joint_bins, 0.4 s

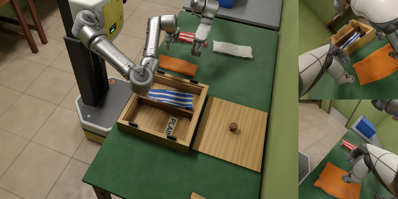R joints 67 37 -58 133 75 -71 15, 436 59 140, -1 -3 -100, 0 100 -3, 51, tips 13 17 135, 25 84 135, 6 85 136, -11 85 131. L joints 79 55 -70 110 106 -54 -23, 593 60 142, 0 0 -100, 0 100 0, 51, tips 13 -17 134, 25 -84 136, 6 -85 135, -11 -85 132. Torso joints 625. Base. Camera 751 -1080 1064, -23 59 -77, 93 37 1

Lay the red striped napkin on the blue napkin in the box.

137 91 113 105 107 128 143 125 128 128 128 128 128 128 128 128 128 128 128 128 111 157 137 137 142 123 101 126 128 128 128 128 128 128 128 128 128 128 128 128 129 128 128 128
